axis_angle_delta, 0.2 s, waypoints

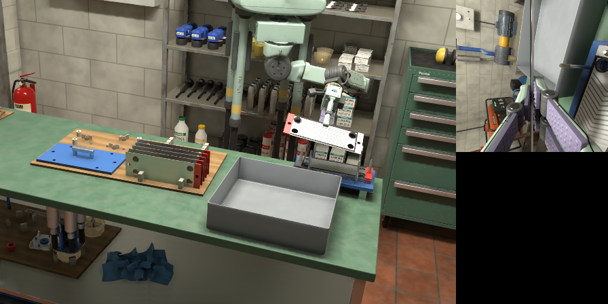R 784 51 222, 83 -35 -44, -46 2 -89, 3. Base. Camera 2413 -536 870, -90 14 -42, 13 99 7

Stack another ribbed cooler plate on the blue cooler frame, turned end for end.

position: -1.4 4.1 -3.3; rotation: 0.23 -0.93 -0.28 11.4; gripper: 0.0
base: 0.0 0.0 0.0
